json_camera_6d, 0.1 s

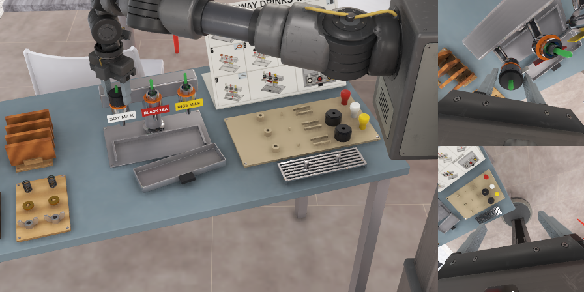R 494 -373 1411, 3 74 67, 100 -2 -2, 110. L -261 -130 1552, 3 74 67, 83 36 -43, 54. Base. Camera 1131, -3 -74 -67
{"right": {"position": [0.494, -0.373, 1.411], "rotation": [0.002, -0.671, 0.742, 1.000, -0.020, -0.020], "gripper": 0.110}, "left": {"position": [-0.261, -0.130, 1.552], "rotation": [0.559, -0.570, 0.602, 0.828, 0.356, -0.432], "gripper": 0.054}, "base": [0.000, 0.000, 0.000]}

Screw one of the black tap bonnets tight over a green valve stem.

{"right": {"position": [0.494, -0.373, 1.410], "rotation": [0.002, -0.671, 0.741, 1.000, -0.020, -0.020], "gripper": 0.110}, "left": {"position": [-0.261, -0.130, 1.553], "rotation": [0.122, -0.671, 0.731, 0.992, 0.059, -0.111], "gripper": 0.054}, "base": [0.000, 0.000, 0.000]}
